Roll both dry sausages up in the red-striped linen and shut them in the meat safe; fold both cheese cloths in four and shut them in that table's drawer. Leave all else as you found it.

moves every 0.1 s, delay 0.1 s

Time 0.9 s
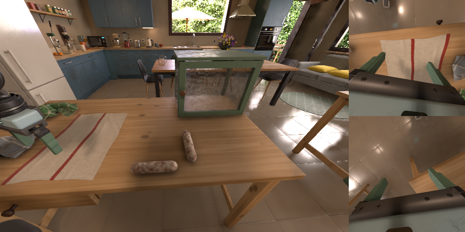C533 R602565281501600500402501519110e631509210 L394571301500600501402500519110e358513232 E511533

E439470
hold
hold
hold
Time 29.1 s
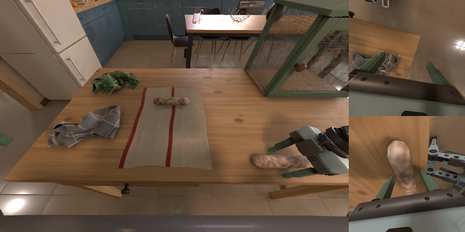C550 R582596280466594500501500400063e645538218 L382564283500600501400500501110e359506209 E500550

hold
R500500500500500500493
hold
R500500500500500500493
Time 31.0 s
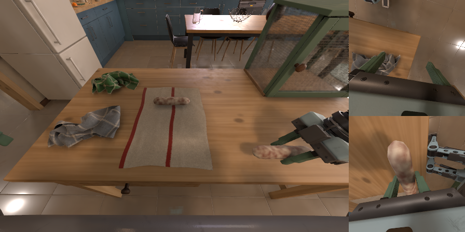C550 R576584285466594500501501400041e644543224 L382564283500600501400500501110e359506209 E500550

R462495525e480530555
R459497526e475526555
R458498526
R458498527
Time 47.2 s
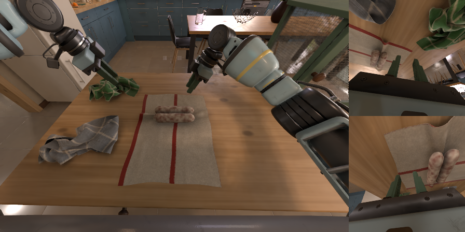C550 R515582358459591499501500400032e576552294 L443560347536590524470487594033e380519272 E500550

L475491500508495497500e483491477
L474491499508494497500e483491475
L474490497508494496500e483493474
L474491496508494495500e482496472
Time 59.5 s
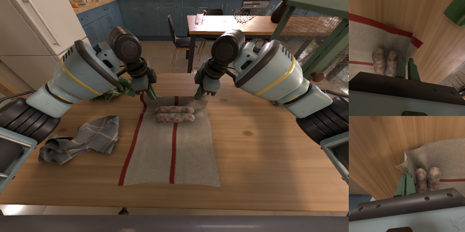C550 R523582343479596519499519402002e593555289 L477580343521596519499481598008e408556291 E500550

R500497493504500500500 L500497493504501500500
R500499496 L500498496502500500500
hold
R500500500 L500500500
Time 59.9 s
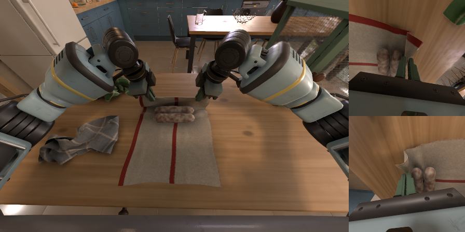C550 R523580340479595525499526403002e596555288 L477578340521595525500475597008e405557289 E500550

hold
hold
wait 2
R500500499502500500500 L500500498501500500500
R500500497504500500500 L500500496503500500500
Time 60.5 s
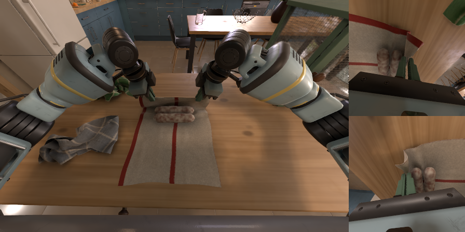C550 R523580339479595525499526403002e596555288 L477578340521595525500474597008e405557289 E500550

R500501493506500500500 L500501494506500500500
R501501491508500500500 L500501492509500500500
R501501489511499500500 L500501489511500500500
R501501487513499500500 L500501487513501500500
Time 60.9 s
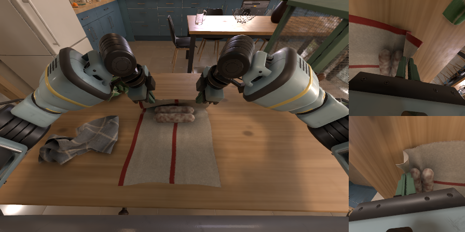C550 R523580336479591535500536407002e599556286 L477578337521591535500465594008e402558288 E500550

R501502486513500500500 L500502486513501501500e486504492
R500502486513500500500 L500503486513500501500e487504492
R500503486512500500500 L500503487512500500500
R501504486511500499500 L500504486511500500500
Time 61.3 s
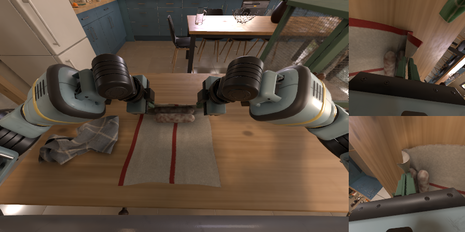C550 R523581331479583552500553415002e605559282 L477580331520583552500447585008e397561284 E500550

R500505487510500500500 L500504486510500500500
R501505487510500500500 L500505487510500500500
R501505488509500500500 L500505489508500500500
R500504490507500500500 L499504490507500500500
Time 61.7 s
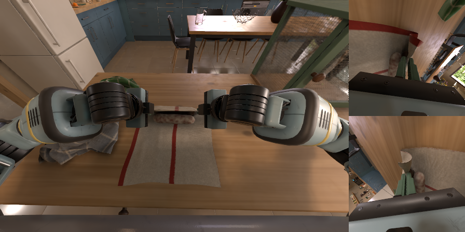C550 R523583325479574564500566425002e608563279 L477582325521574564500435576008e393564281 E500550

R500503493505500500500 L499503493505500500500
R500502496503500500500 L500502495503500500500
R500501498
hold
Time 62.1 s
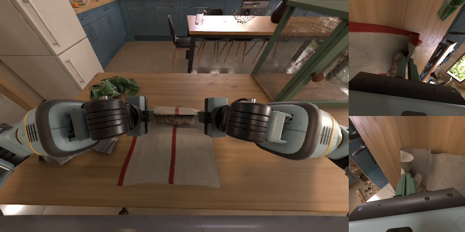C550 R523584322479569569500571429002e609565277 L477583323521570569500430571008e392566280 E500550

hold
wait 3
R501500499501500499500 L500501500502500500500
R501501499502500499500 L500502499
R500503498503500500500 L499502498503500500500
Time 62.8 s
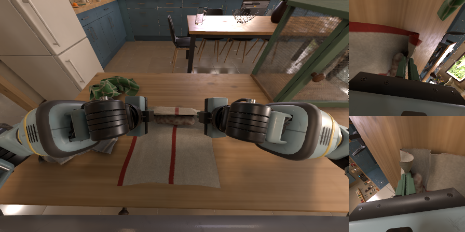C550 R523584322479569569500571429002e609565277 L477583323521569569500429571008e392567279 E500550

R500503498503500500500 L499502498503500500500
R500503498503500500500 L499503499503500500500
hold
R500501499501500500500 L500501499501500500500
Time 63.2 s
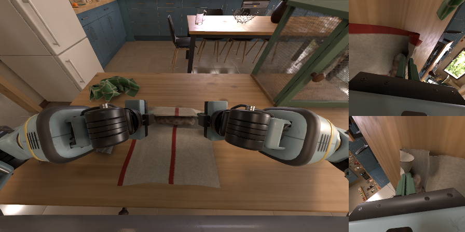C550 R523585321479566572501574432002e610567276 L477584322521566572500426568008e391568278 E500550

hold
hold
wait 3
R501500500501501500522 L500500500500500500517
hold
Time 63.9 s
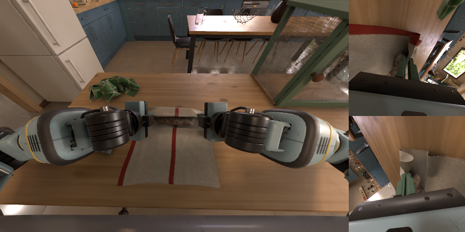C550 R523586321479566573501574433002e610567276 L477584322521565573500426567008e391568278 E500550

R500500500500500500500
hold
hold
hold
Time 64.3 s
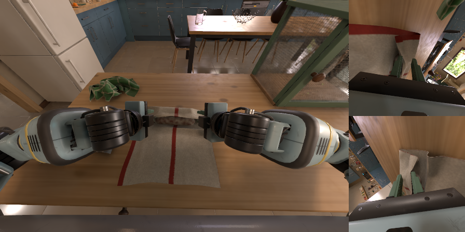C550 R523586321480565573500575433024e610567276 L477584322521565573500426567025e391568278 E500550

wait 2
R500498498499500500500 L499498499
R500496496498500500500 L499496496498500501500
R501493493496500500500e501491504 L499493493496500501500
R502491491494500500503 L499490490495500500503
R502488488493500500500 L498487487493500500500
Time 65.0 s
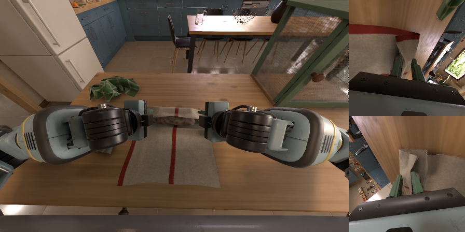C550 R524584320480568571500572431024e610565277 L477582320520568571501428569025e391567279 E500550

R501486485492500500500 L498486485491500500500
R501488483490500500500 L498489483490500500500
R501493481488500500503 L498493480489500500500e502490504
R500498477486500500500 L498497477486500500500e502491504
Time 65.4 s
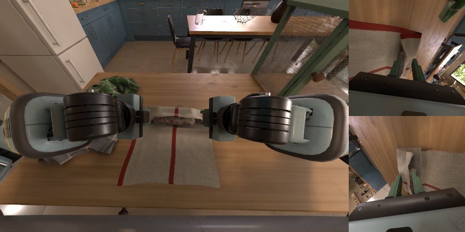C550 R524578314479576562500564423027e609561279 L476577314521576562501436577028e392563281 E500550

R499503475485500500500 L498502475485500500504e499489503
R498506473484500500500 L498506474484500500500e495487501
R497507472483500500503e496495504 L497507472483499500505e495486500
R497508471483500499500e497495503 L497508471482499500500e497492501
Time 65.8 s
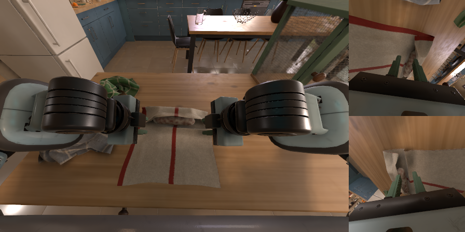C550 R524579303479587544500545411030e607559280 L475577303521587545501454589032e392558282 E500550

R498508471483500499500e498495503 L498508471482500500500e497495500
R498508471482500500500e498498502 L498507472483500500500e497498499
R498507472483500500503 L498507472483500500504e498502498
R498506475485500500500 L498507474485500500500
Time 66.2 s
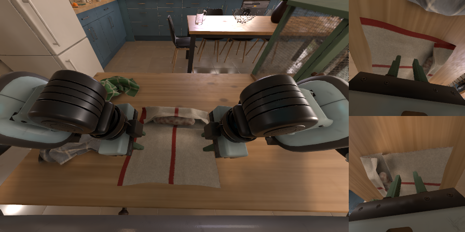C550 R523583290479596521500521402033e606557282 L474581291520596521500478598033e390556282 E500550

R498505479487500500500 L498505479487500500500
R498504485490500500500 L499504485491500500500
R499502490494499500500 L500503490494500500500
R500501495 L500501495
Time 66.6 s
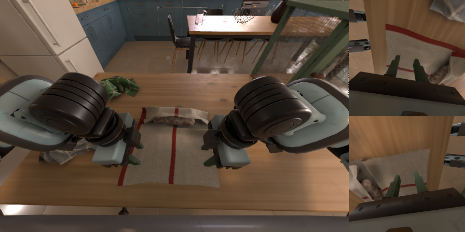C550 R522585281479598502500502400036e605560282 L473583282520598503500497600037e390558281 E500550

R500501498499500500500
hold
hold
B499500500
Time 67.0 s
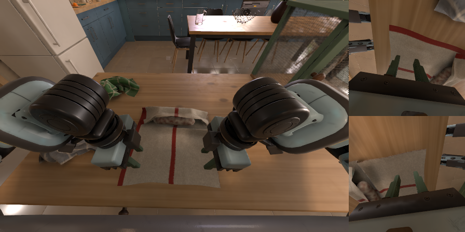C550 R522585280479598500500500400036e605560282 L473584280520598500500500600037e390558281 E500550

B492500501
B482500501
B477500501
L500499497 B483500501
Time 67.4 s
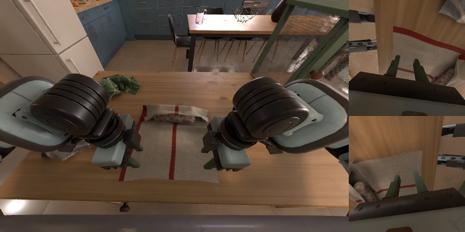C550 R522586280479598500500500400036e605560283 L473584280520598500500500600037e390558282 E500550

R500500501
hold
hold
hold
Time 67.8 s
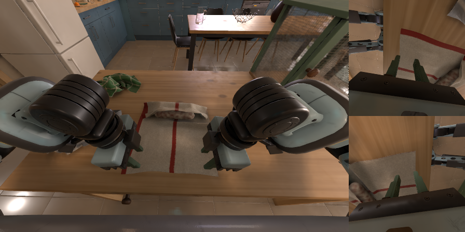C550 R522585280479598500500500400036e605560281 L473584280520598500500500600037e390558280 E500550

hold
hold
hold
R500502499 L499502499
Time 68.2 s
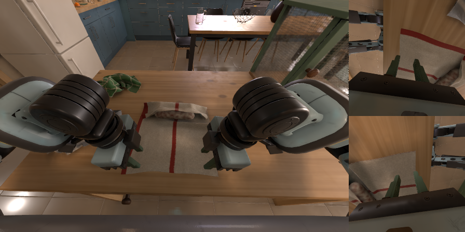C550 R522585280479598500500500400036e605560282 L473584280520598501500499600037e390558281 E500550

R500505498 L498505498
R500510497 L497510498
R500513496 L497514497
R500515496 L496516497
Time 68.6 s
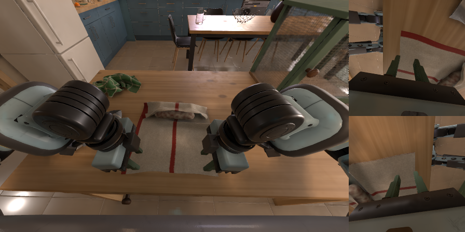C550 R522588279480598500500500400036e605562281 L472587280520598501500499600037e389560280 E500550

R500515496 L496516497499500499500
R500514497500501500500 L497515497
R500512498 L498513498
R500509499 L499510499
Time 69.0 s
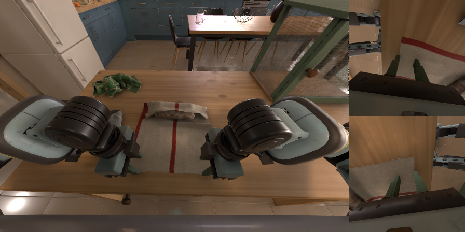C550 R522595278479598500499500400036e606565279 L471593278521598500500500600037e386564276 E500550

R500507500 L499507500
R500505500 L500505500
R500503500 L500503500
hold
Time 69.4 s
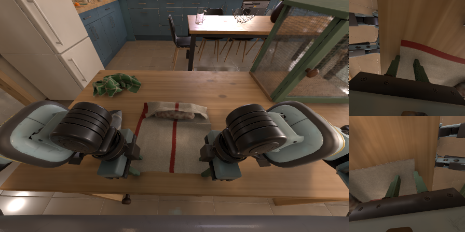C550 R522597278479598500499500400036e606567278 L470596278521598500500500600037e385566275 E500550

hold
R500503501500500500495 L500503501500500500495
R500503502500500500490 L500503502500500500490
R500503503 L500503503
R500503503499500500495 L500503503499500500494
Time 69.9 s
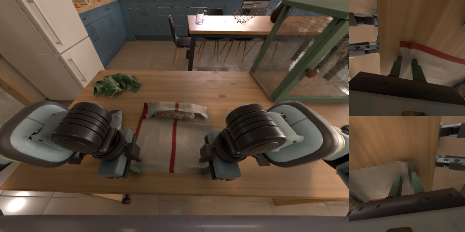C550 R522597278479598500499500400026e606567278 L470596279521598500500500600027e385566275 E500550

R500503504 L500503504
R500503503500500500495 L500503503500500501495
R500503503 L500503503
R500503503500500500494 L500503503500500500495
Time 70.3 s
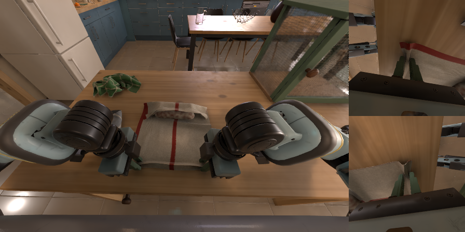C550 R522597279479598500500500400016e606567278 L470596280521598500500500600016e385565275 E500550

R500503504 L500503504
R500503503500500500497 L500503503500500500497
R501503503 L500503503
R501503503 L500503503
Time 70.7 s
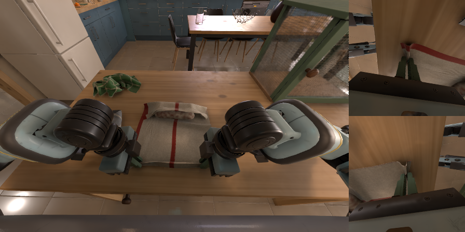C550 R521597280479598500500500400006e606567278 L470596281521598500500500600008e385565276 E500550

R500503504 L500503504
R500503504 L500503504
hold
hold
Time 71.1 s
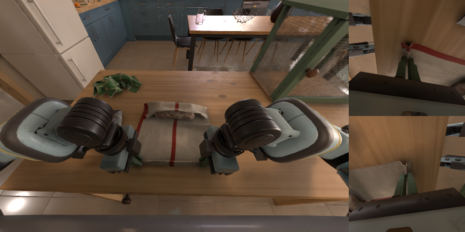C550 R522597281479598500500500400006e607567278 L470596282521598500500500600008e385565276 E500550

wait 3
R501500502 L500500502
R501497503 L500496503
R501490503 L500490503
R500483503500500499500 L501484503
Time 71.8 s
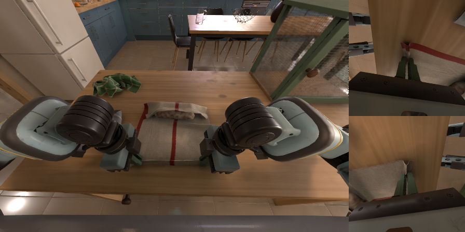C550 R522596282479598500500500400006e607567278 L470595282521598500500500600008e386565276 E500550

R500478505 L501479504
R501476507 L501476506
R501475508 L501474507
R501474509e500475507 L501474508e504482508
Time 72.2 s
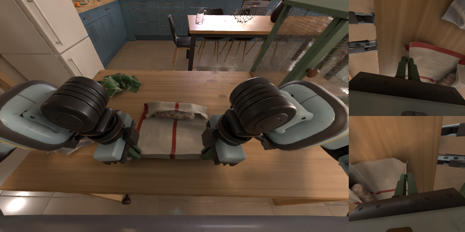C550 R522586284480598500499500400006e605562281 L471585284521598500500500600008e387560278 E500550

R501473511e502469506 L501473511e501473507
R501472514e500474505 L501473514e502472507
R501473516e498477504 L501473517e504477506
R501474517e500473503 L501474518e506482506
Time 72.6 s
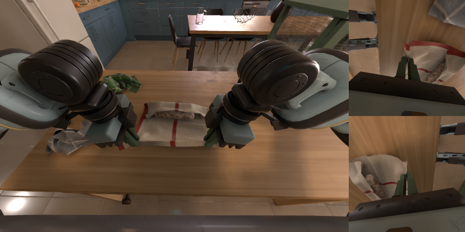C550 R522574289480598500500500400006e605551284 L471574289521598500500500600008e388550282 E500550

R501474520e499475503 L501474520e506477505
R502476522e496482503 L502476522e504475504
R501478524e495484503 L502478524
R501481526e497479501 L501481526e506483504
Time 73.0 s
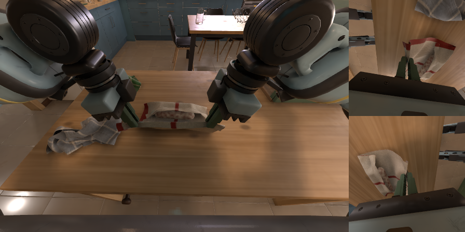C550 R523564298480598500500500400006e604541285 L472563298521598500501500600008e391541284 E500550

R501483528e496481502 L501484528e507480503
R502485529e493488503 L502486529e510484505
R502488530e491493504 L502488530e511492506
R502492531e491495504 L502492530e513495507
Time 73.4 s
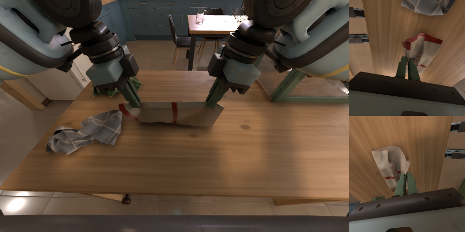C550 R524556310480598500500499400006e602534286 L473556310521598499501500600008e394533286 E500550

R502495528 L502495528e512496506
R502496523 L501496524e511495505
R501497516 L501497517
R500498511 L501499510
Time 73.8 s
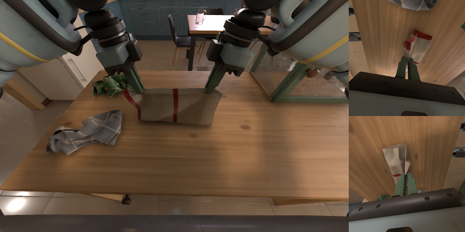C550 R525554321480598499500499400006e598532288 L473553322521598499501500600008e399532288 E500550

L500500505
R500499502
hold
R500500500
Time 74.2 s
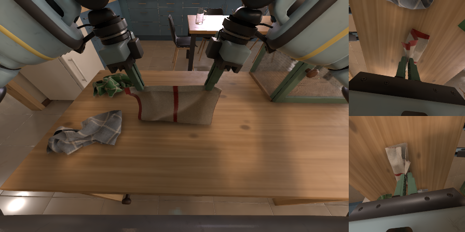C550 R525554323480598500500500400006e597532288 L473553324521598500501500600008e401531289 E500550

hold
hold
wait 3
R500501503 L500501503
R501501508 L501501508
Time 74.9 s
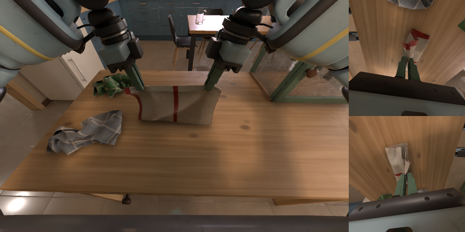C550 R525554323480598500500500400006e597532288 L473553324521598500501500600008e401531289 E500550

R501502514 L501502515
R501504520 L501504521
R501506525500500501500 L501506526
R502508528 L501507529
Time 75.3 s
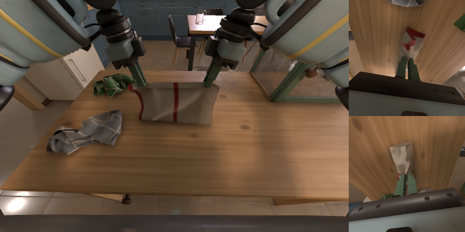C550 R525555330480598500500499400006e595532289 L474554331521598500501500600008e404532290 E500550

R502510528 L502510530500500501500
R502513528501500500500 L502513529
R502516526 L501516528
R501518524 L501519526
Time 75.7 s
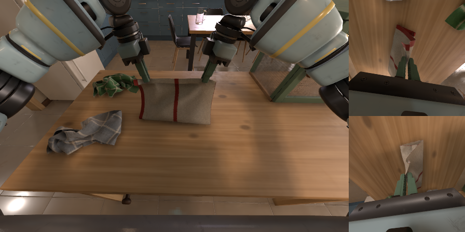C550 R526560342479598500500499400006e590534292 L475559343520598499501501600008e411532293 E500550

R501520522 L501520522
R501521519 L501521519
R502522516 L501522517
R501522514 L501522515
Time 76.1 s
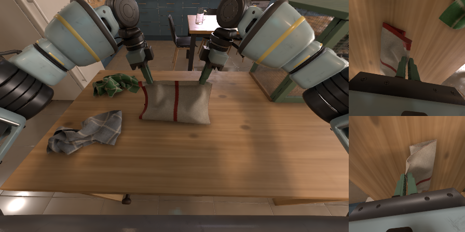C550 R526569351479598500500499400006e585537293 L475568353520598499501501600008e417535295 E500550

R501522512e496506501 L501523513e507505501
R501522510 L501523510e506507501
R501522508 L501522508e504508500
R501522506 L501522506e504509501
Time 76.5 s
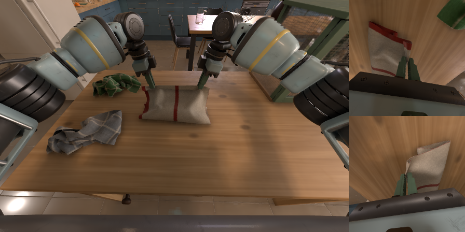C550 R527579356479598500500500400006e582540294 L476578358520598499501501600008e421539296 E500550

R501523503 L500522503e501512500
R501521502 L501521501e499511499
R500519501 L500519501e499510499
R500515501 L500516501
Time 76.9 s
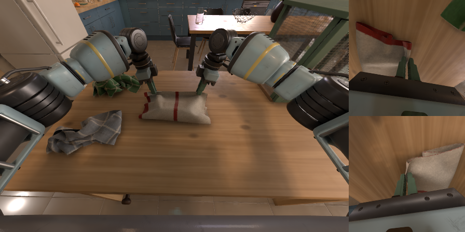C550 R527588357479598500500500400006e582544294 L476587359520598500500500600008e422543296 E500550

R500512500 L500511500
R501507500 L500507500
R500503500
R500501500 L500501500
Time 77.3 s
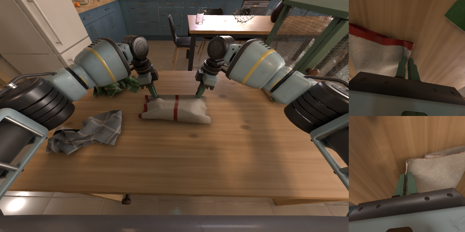C550 R527592357479598500500500400006e582547294 L476591360520598499500500600008e422546296 E500550

hold
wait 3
R500501500 L500501500
R500502501 L500502501
R501503502 L500503502
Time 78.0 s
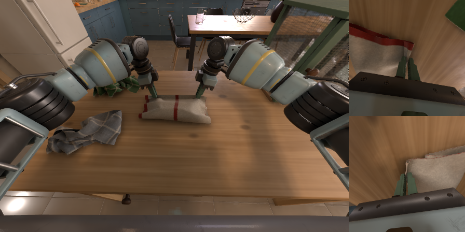C550 R527593357479598500500500400006e582547294 L476591360520598500500500600008e422546296 E500550

R501504503 L500504503
R500505503 L500505503
R500504502 L500504502
R500503502 L500503502
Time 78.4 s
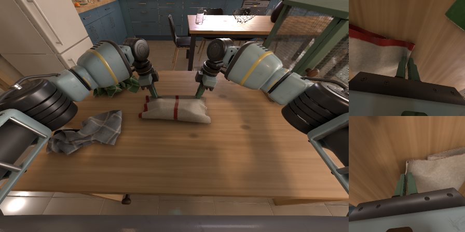C550 R528594359479598500500500400006e581548294 L476593361521598499500500600008e424546296 E500550

R500502501 L500502501
R500502501
hold
hold
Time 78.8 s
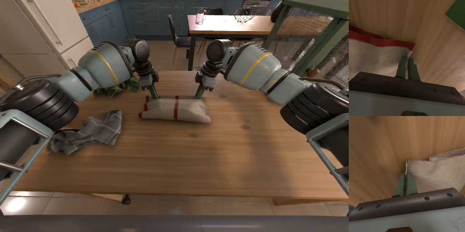C550 R528595359479598500500500400006e580548294 L476594361520598500500500600008e424547296 E500550

hold
hold
R501500500500501500513 L500500501501500500512
hold
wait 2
